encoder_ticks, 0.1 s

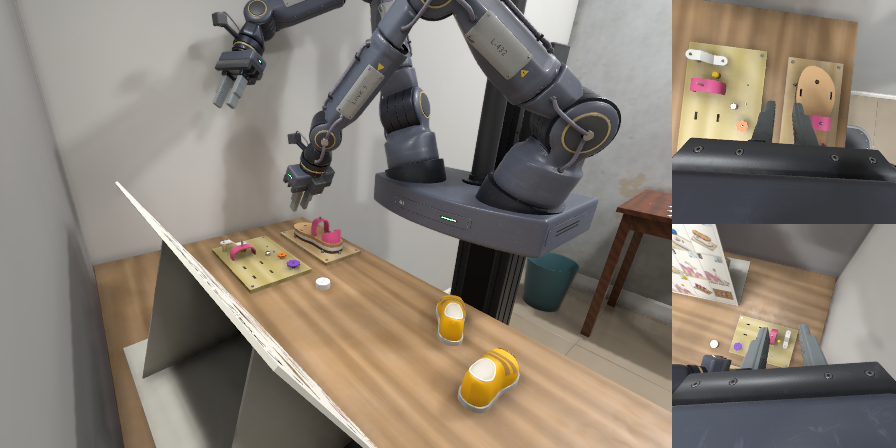R joints -19 8 -44 98 19 45 120, 499 -354 1155, 54 21 -82, 36 -93 0, 35. L joints -44 66 3 91 11 15 128, 367 -255 909, 3 -50 -87, -100 -6 0, 20. Torso joints 585. Base. Camera 767 447 1173, -55 -75 -37, -81 59 2
1833,2140,1552,3167,2262,2557,3418,35,1546,2798,2081,3081,2174,2223,3501,20,585,0,0,2048

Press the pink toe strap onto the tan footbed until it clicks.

1833,2140,1552,3167,2261,2557,3418,35,1587,2838,2076,2973,2167,2295,3467,28,585,0,0,2048
